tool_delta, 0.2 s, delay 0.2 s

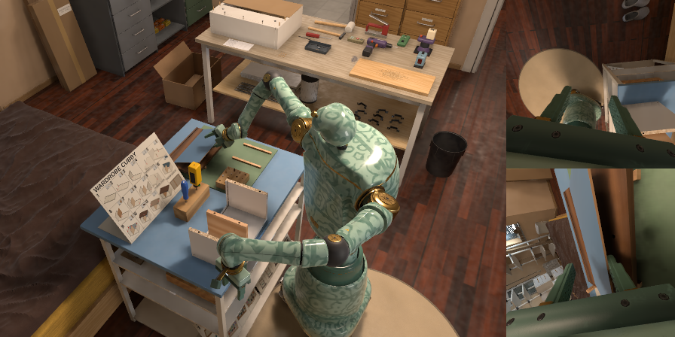R -214 1447 1723, -71 60 36, 54 80 -27, 52. L -65 1254 763, -2 100 -2, -69 0 73, 62. Base. Camera 1562, 0 69 72, 100 0 0

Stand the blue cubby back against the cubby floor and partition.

R500484494500500500499 L500500500 B500500500
